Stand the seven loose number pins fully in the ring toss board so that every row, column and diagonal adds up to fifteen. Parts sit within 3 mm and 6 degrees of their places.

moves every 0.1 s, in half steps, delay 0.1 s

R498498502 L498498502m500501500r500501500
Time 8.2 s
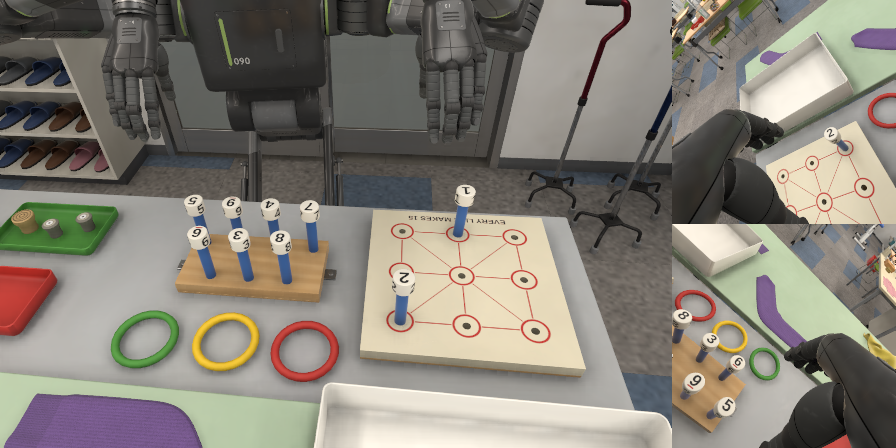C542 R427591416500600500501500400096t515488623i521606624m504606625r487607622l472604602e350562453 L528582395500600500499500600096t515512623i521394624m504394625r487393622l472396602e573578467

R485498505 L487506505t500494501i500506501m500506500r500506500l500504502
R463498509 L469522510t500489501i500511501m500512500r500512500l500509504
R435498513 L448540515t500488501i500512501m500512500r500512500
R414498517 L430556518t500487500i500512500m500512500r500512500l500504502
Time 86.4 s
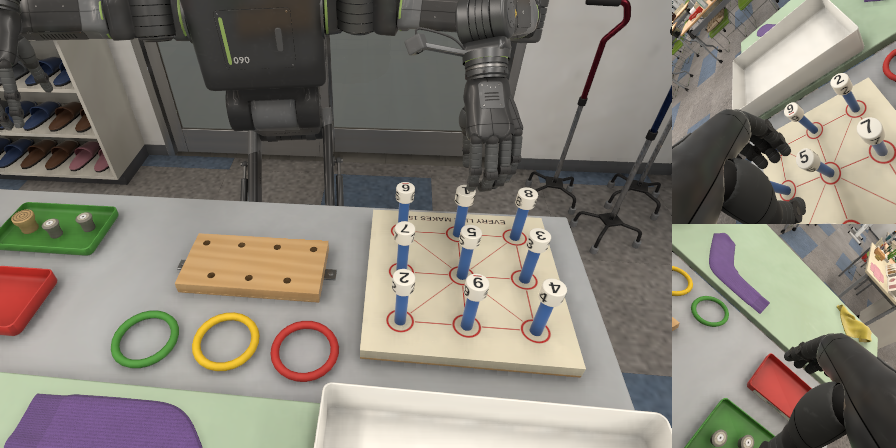C542 R370590427500600500501500400096t515488623i521606624m504606625r487607622l472604602e317579497 L547609402500600499499501600045t513483624i521422625m504422625r488422622l473420609e587584492

L498468541
L499480525
hold
hold
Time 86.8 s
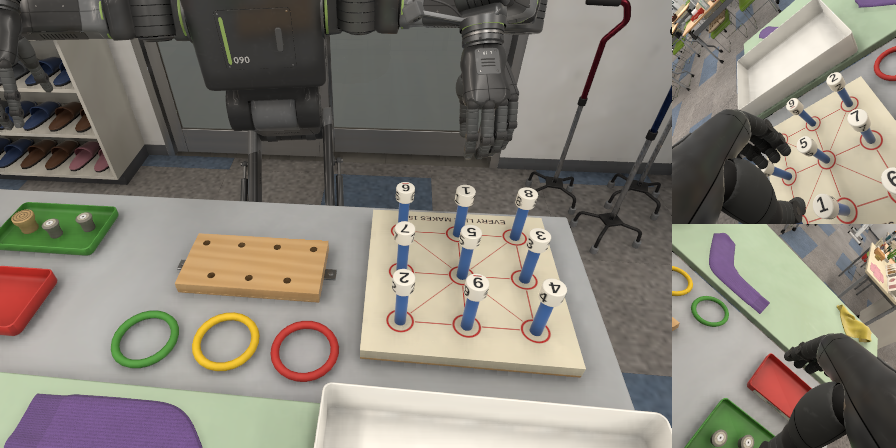C542 R370590427500600500501500400096t515488623i521606624m504606625r487607622l472604602e317579497 L547603409500600500499500600045t513483624i521422625m504422625r488422622l473420609e587584495

hold
L500498500
hold
L500498500
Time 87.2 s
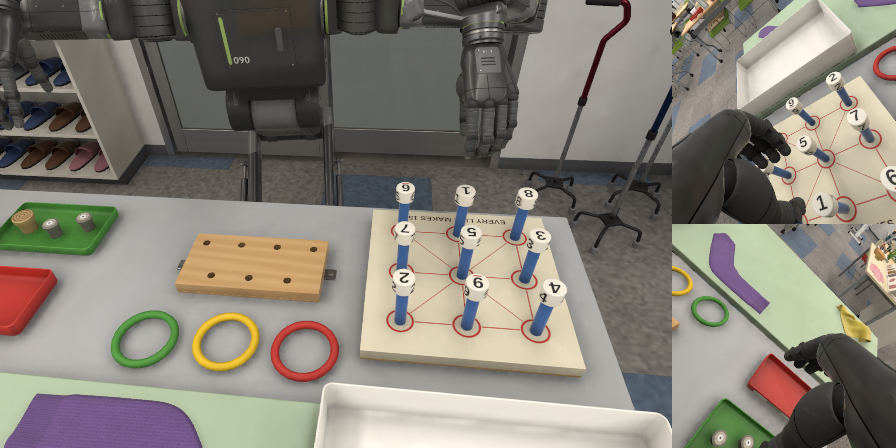C542 R370590427500600500501500400096t515488623i521606624m504606625r487607622l472604602e317579497 L547603409500600500499500600045t513483624i521422625m504422625r488422622l473420609e587584495

hold
hold
hold
hold
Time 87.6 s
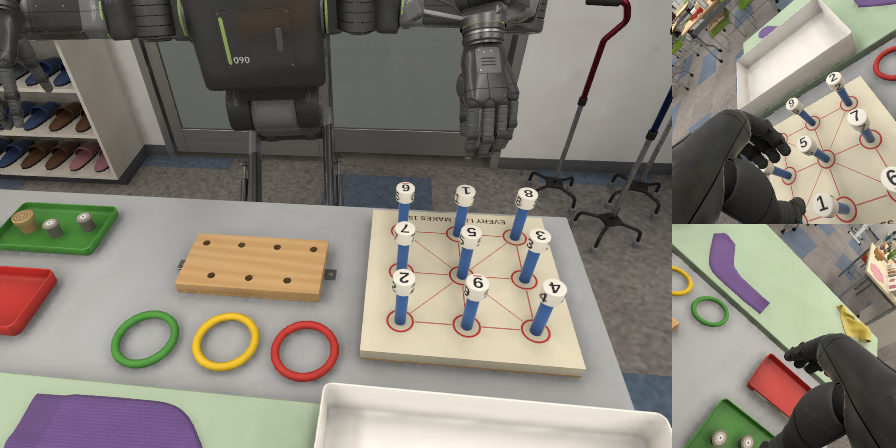C542 R370590427500600500501500400096t515488623i521606624m504606625r487607622l472604602e317579497 L547603409500600500499500600045t513483624i521422625m504422625r488422622l473420609e587584495

hold
hold
hold
hold
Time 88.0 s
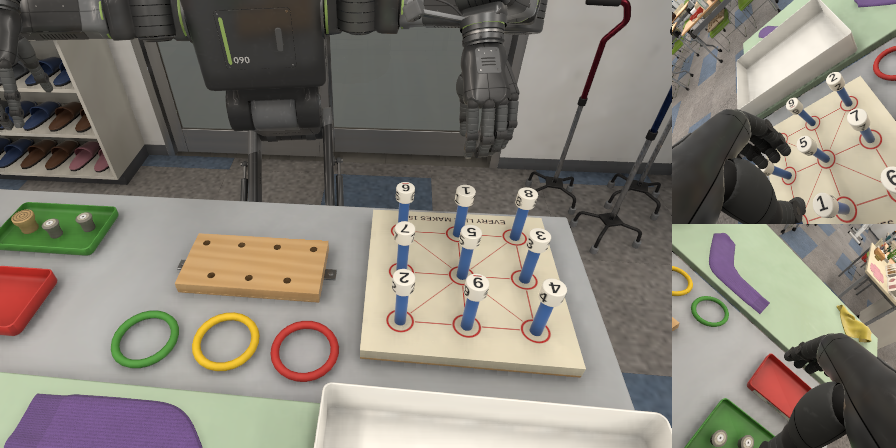C542 R370590427500600500501500400096t515488623i521606624m504606625r487607622l472604602e317579497 L547603409500600500499500600045t513483624i521422625m504422625r488422622l473420609e587584495

done
